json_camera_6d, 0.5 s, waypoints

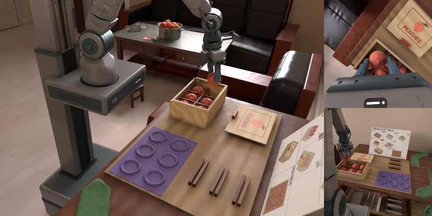R 209 -130 1096, 15 80 58, 27 53 -80, 52. Camera 1401, 4 -84 -54
{"arm": {"position": [0.209, -0.130, 1.096], "rotation": [0.951, -0.274, 0.140, 0.271, 0.531, -0.803], "gripper": 0.052}}

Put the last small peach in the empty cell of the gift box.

{"arm": {"position": [0.211, -0.110, 1.109], "rotation": [0.950, -0.276, 0.147, 0.279, 0.537, -0.796], "gripper": 0.050}}
